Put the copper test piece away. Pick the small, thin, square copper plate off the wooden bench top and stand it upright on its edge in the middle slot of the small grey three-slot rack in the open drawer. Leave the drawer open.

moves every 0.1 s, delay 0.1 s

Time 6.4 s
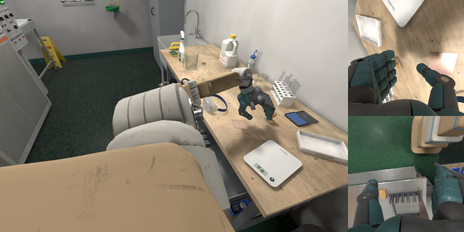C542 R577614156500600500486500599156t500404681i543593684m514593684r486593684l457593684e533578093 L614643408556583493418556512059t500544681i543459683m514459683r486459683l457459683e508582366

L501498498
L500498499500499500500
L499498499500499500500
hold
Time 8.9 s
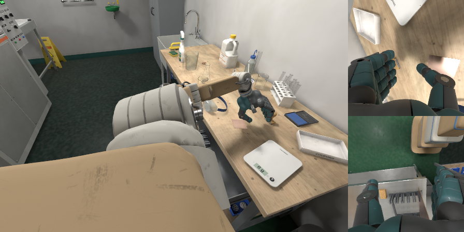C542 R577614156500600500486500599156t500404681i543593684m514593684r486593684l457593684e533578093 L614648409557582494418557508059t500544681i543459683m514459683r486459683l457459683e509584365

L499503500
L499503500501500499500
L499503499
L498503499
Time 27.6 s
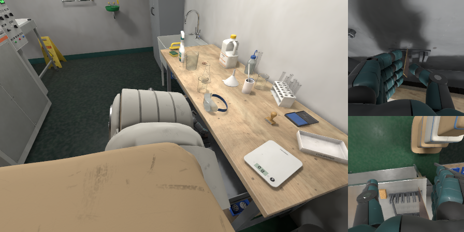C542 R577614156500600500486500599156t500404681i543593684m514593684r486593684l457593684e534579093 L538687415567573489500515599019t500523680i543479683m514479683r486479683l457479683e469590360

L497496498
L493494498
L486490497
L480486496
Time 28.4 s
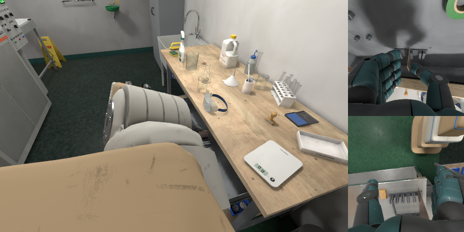C542 R577614156500600500486500599156t500404681i543593684m514593684r486593684l457593684e534579093 L525675413566574490499515599037t500531680i543469684m514469684r486469684l457469684e452575362

L482465496
L485470496
L489478497
L492485498
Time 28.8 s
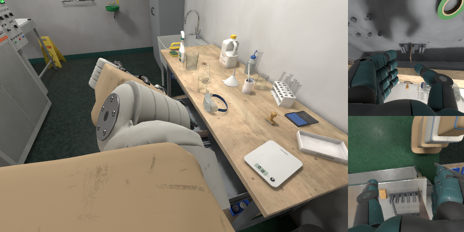C542 R578614156500600500486500599156t500404681i543593684m514593684r486593684l457593684e534579093 L518663412566574490499515599049t500539680i543464684m514464684r486464684l457464684e446559364

L495491499
L498495499
hold
hold
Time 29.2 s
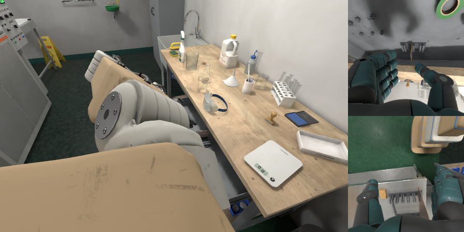C542 R578614156500600500486500599156t500404681i543593684m514593684r486593684l457593684e534579093 L517661412567574489499515599049t500539680i543464684m514464684r486464684l457464684e445557365

hold
hold
hold
hold
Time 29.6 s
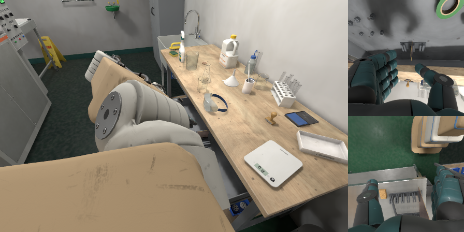C542 R578614156500600500486500599156t500404681i543593684m514593684r486593684l457593684e534579093 L517661412567574489499515599049t500539680i543464684m514464684r486464684l457464684e445557365

hold
hold
hold
hold
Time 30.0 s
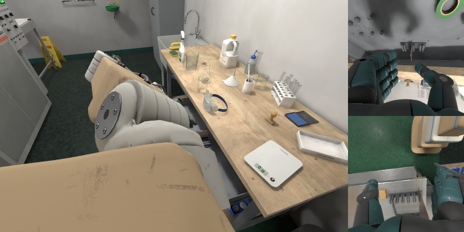C542 R578614156500600500486500599156t500404681i543593684m514593684r486593684l457593684e534579093 L517661412567574489499515599049t500539680i543464684m514464684r486464684l457464684e445557365

done
